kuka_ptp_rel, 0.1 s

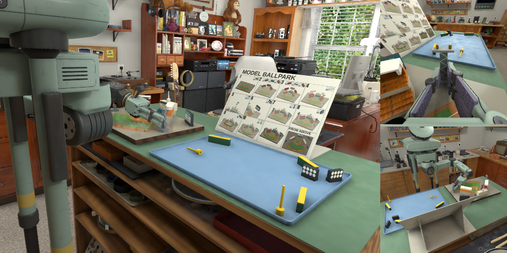R joints -107 92 91 110 18 69 85, 590 148 67, 30 -90 -33, -95 -32 0, 13. Torso joints 608. Base. Camera -66 -699 349, 67 69 -27, 73 -68 5

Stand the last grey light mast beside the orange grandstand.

GRIP(26.3)
